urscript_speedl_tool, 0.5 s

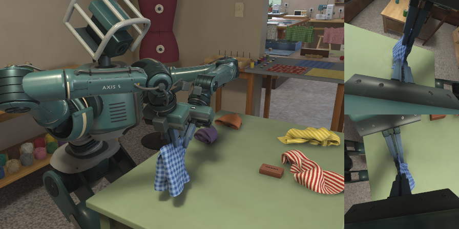R -2 386 813, 18 93 32, 89 -1 -46, 4. L 26 413 862, -36 64 -68, -89 -1 46, 4. Base. Camera 1362, -1 35 94, 100 2 0

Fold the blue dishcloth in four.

speedl(in_tool([0.000, 0.000, 0.000, 0.00, 0.00, 0.00]), a=5) # right
rq_move(242) # right
speedl(in_tool([0.012, -0.001, -0.016, 0.00, 0.00, 0.00]), a=5) # left
rq_move(255) # left
set_base([0.000, 0.000, 0.000])
